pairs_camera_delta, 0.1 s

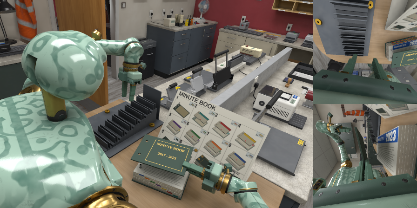R 107 225 780, -86 -29 42, 3 79 61, 4. L -128 -34 961, -14 92 36, 66 36 -66, 46. Base. Camera 715, 8 -86 -51

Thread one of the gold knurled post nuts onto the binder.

R: position x=+4 y=+19 z=+8 rotation rx=-7.4 ry=-1.5 rz=+1.9 grip=-4 | L: position x=-27 y=-7 z=+49 rotation rx=+5.4 ry=-15.7 rz=-7.2 | base forward=+0 left=+0 turn_left=+0.0
